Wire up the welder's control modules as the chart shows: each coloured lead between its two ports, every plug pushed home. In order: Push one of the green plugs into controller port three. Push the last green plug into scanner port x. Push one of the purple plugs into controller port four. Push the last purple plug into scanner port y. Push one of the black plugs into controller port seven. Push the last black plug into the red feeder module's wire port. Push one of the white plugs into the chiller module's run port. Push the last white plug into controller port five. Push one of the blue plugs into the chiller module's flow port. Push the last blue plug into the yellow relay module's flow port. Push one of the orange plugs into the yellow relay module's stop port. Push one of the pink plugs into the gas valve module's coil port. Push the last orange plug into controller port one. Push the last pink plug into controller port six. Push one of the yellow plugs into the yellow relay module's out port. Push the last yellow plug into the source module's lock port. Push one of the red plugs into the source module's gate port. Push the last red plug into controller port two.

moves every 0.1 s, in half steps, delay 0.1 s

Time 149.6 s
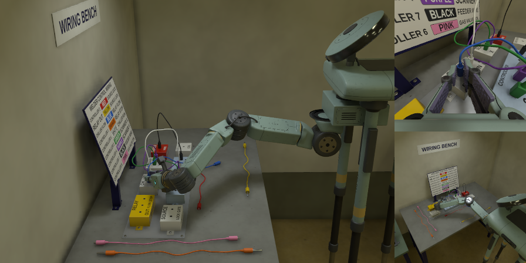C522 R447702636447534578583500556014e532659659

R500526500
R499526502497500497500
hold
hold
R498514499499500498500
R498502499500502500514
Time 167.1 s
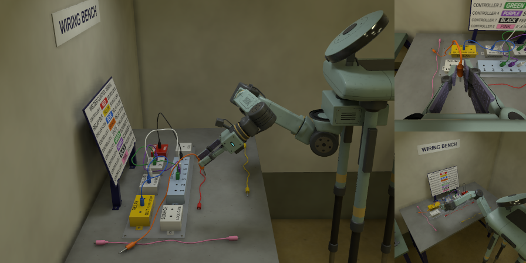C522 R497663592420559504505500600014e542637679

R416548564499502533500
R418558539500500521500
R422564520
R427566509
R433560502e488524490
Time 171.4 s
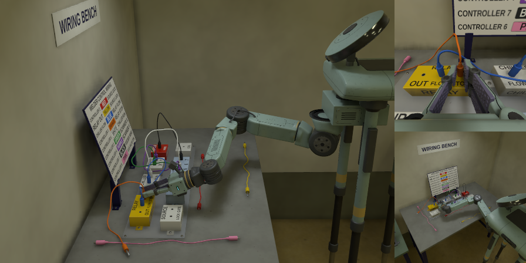C522 R447702609406533504505501600014e535665689

Re500500500
hold
hold
R500512500501500498500
R500502500500500500514
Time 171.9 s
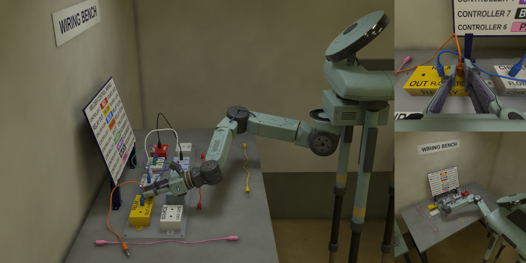C522 R447702609405532505505501600014e535665689

R500500500
hold
hold
hold
hold
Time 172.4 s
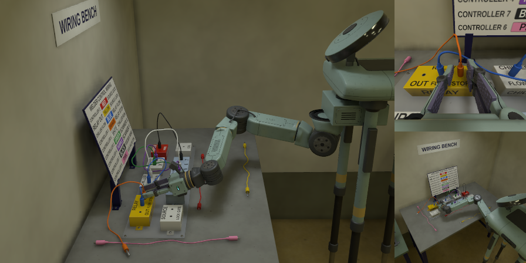C522 R447702609405532504505501600028e535665689

R504498499
R523488498
R549474497
R575464492501500490500e511464511
R592466484500500477500e512456508
R607480476501500461500e507464496
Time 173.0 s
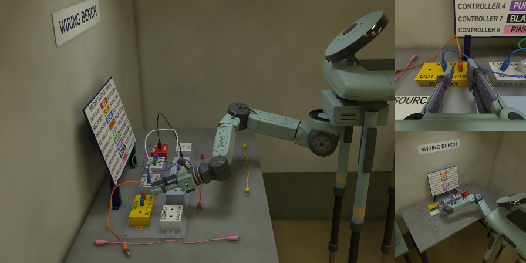C522 R460696607407537504505501600028e538658692

R619496469503500447500e502472486
R624504466502498440500e498480477
R624506464502498440500
R626506465503500438500
R620506465503500438500
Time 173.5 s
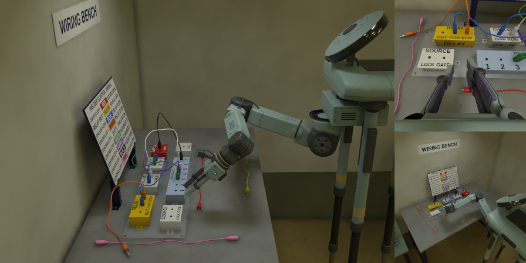C522 R493695599435576504503498600028e537653686

R612506455503500437500e489490445
R594504446505502439500e490482431
R569502424505502439500e487496407
R543504406503502438500e490500389
R519506395502502440500e496508374
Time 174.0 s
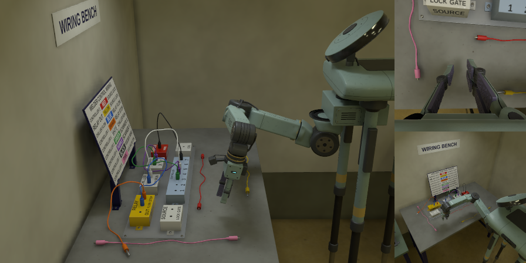C522 R516696586480598507502493600028e534652671

R503502393503502447500e506510362
R495508401503504453500e516518363
R491518414503504461500e525524374
R492530433500502471500e526524393
R496540462498500485500
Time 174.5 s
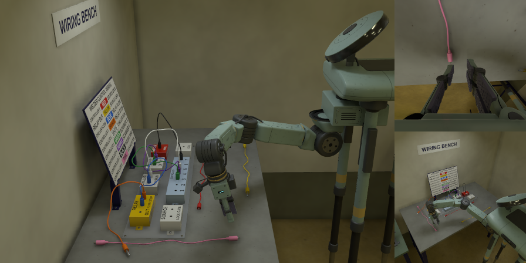C522 R518698560528595510500489599028e537655635

R497542489
R498524501
hold
R501500498500500500500
hold
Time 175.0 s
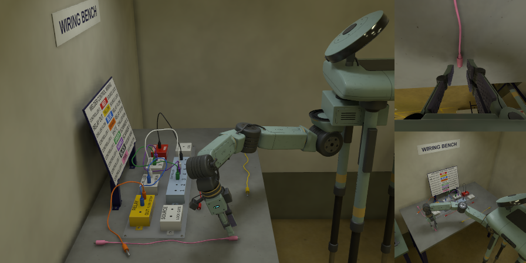C522 R517706555535593510500490599028e538660628

hold
hold
hold
R498518501500502500500
R497536503501504498500
R499540504
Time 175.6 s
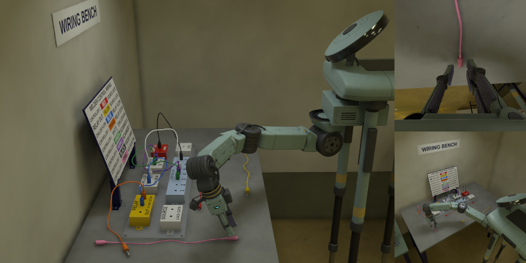C522 R517709555535593509500490599028e538662629

R501532504501500498472
R499518502500500500500
hold
hold
hold
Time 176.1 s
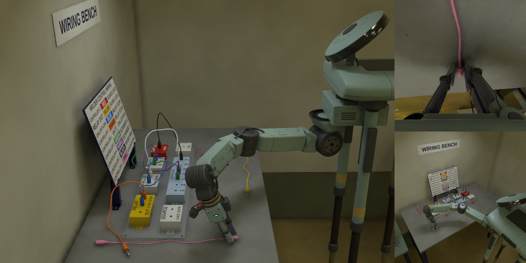C522 R517714556536593510501489599015e537664629

hold
hold
hold
R500472500498498508500
R499440498496498515500
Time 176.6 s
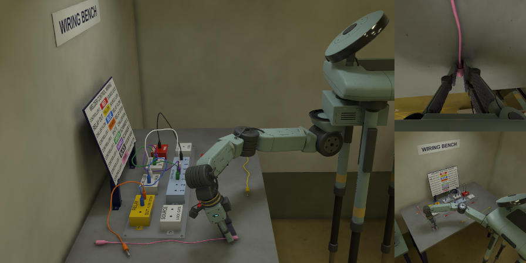C522 R517714556536593510501489599014e537664629

R497412495493492523500
R496402491492486527500
R492396485491478533500
R490390483490472537500
R492382483487468538500
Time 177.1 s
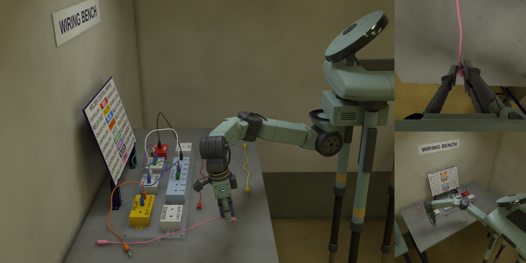C522 R515691554513599506492495600014e540648633

R491382489487466540500
R493380502484466541500e513448543
R497384518482466543500e497472563
R502402551480472540500e482494595
R508418583481476536500e482500624
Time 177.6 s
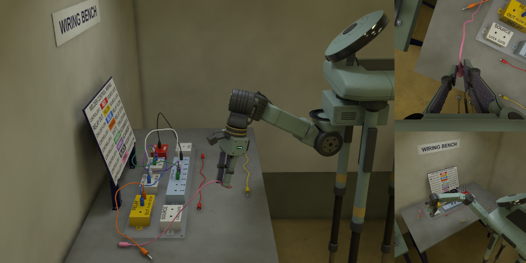C522 R514658553475596490462500592014e545632642

R513440608484484529500e490502640
R517462617488490520500e501508637
R520480622492496514500e509516631
R521494626496498507500e513526622
R521500626499500504500
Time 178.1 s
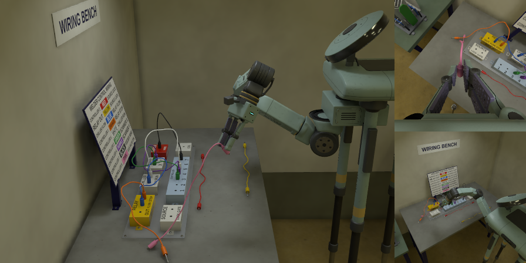C522 R518643585452583471449500586014e544636685

R520502628e536522616
R522502627501502498500e540528609
R522500627e539540598
R521502626e559532602
R519502626e588514608
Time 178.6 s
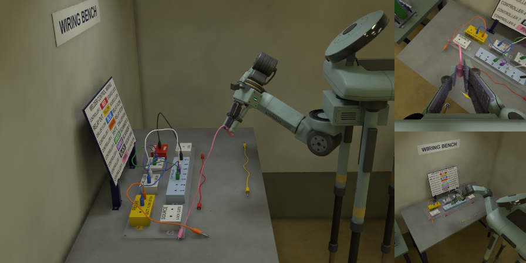C522 R524642619450581470448500586014e556644715

R522500627e594518601
R522500627e597528592
R521500626e611526585
R521500626e623520574
R522500627498500499500e618532562
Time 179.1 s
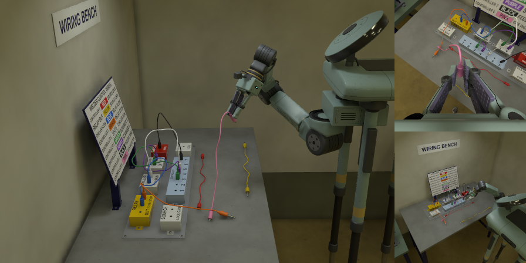C522 R530642654450582470449500586014e586650740

R521500626497500503500e610546552
R514504629496500507500e592562541
R508510627495500511500e593562530
R493520621491502516500e581576523
R480530617488502520500
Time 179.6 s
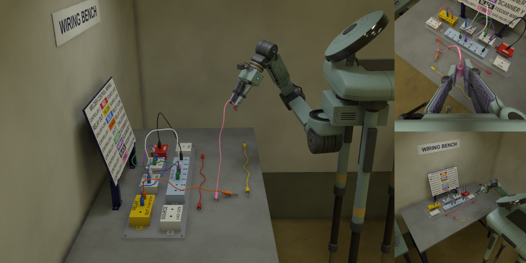C522 R534644689444576466448500586014e612668751

R463544608485502523500
R449554594484506527500
R445556572487508525500
R447550547490510520500
R456538531494510515500
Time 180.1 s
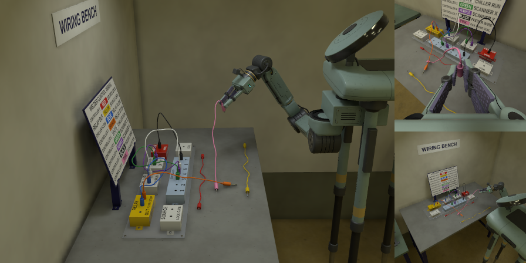C522 R522656714428557460452501587014e617698750

R469528520495508511500
R485514510
hold
hold
hold
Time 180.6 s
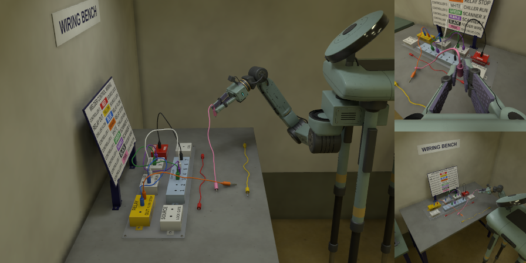C522 R517661718423550462456500590014e617704748

hold
Re508494502
Re533478507
Re551462510
Re554454509
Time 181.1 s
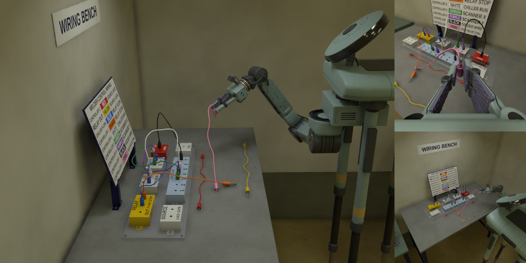C522 R517662718423551462456500590014e623699749

R500500500e544458506
Re526476503
hold
hold
hold
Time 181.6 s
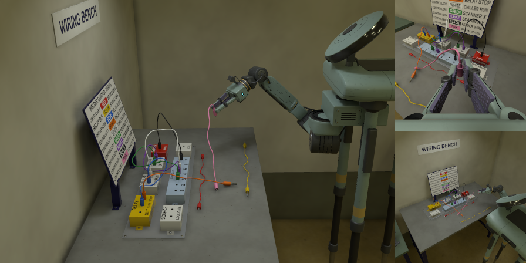C522 R517662718423551462456500590014e629693750

R487512511498504506500
R472524519497510510500
R459536526495514511500
R448546529494518513500
R433560531496524515500
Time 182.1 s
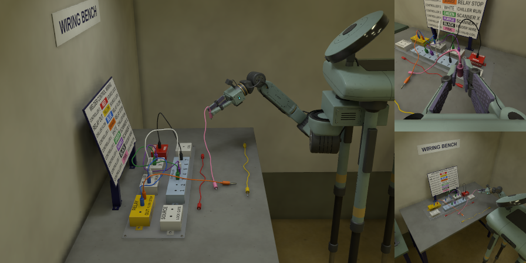C522 R510668723417544466463500593014e628702748

R419574529496528513500
R414578517497522510500
R420572503498512506500
R433566496499506504500
R443560490
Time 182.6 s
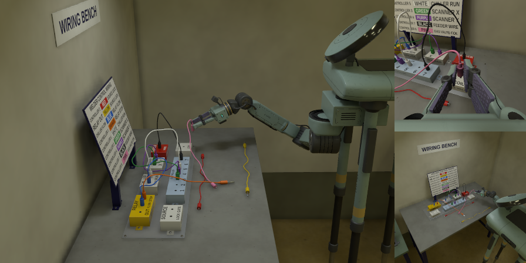C522 R488687727409535480478500598014e619715744

R463550492
R479544494
R492526500
hold
hold
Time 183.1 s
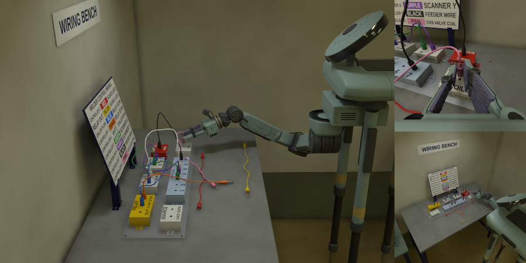C522 R481698726408535480479500598014e616720742

hold
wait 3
R501502498
R499506496
R499508496
R501510498
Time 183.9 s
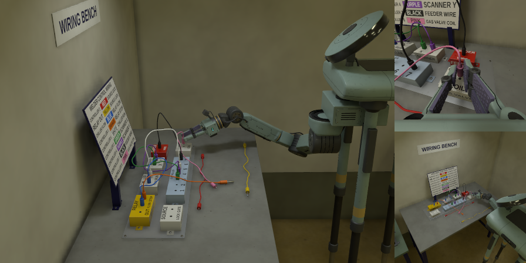C522 R481698726408535481479500598014e617720742

R500512500
R500512500
R500514500
R498516499501500498500
R498518499
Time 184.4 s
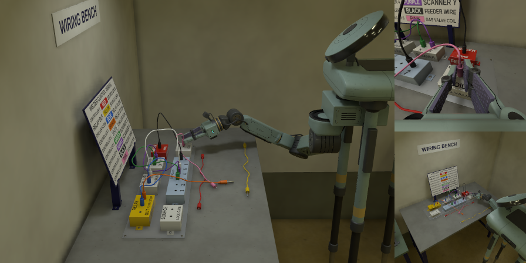C522 R481700725408534481479500598014e617722740

R498520499
R498524499
R498528499
R498524499
hold
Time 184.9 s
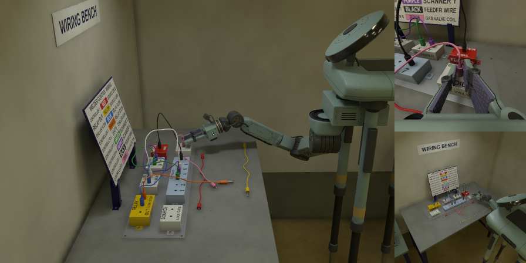C522 R481702725407533481480499598014e618724739

hold
R498510499501500496500
R498500499501500498514
R500498500500500500500
hold
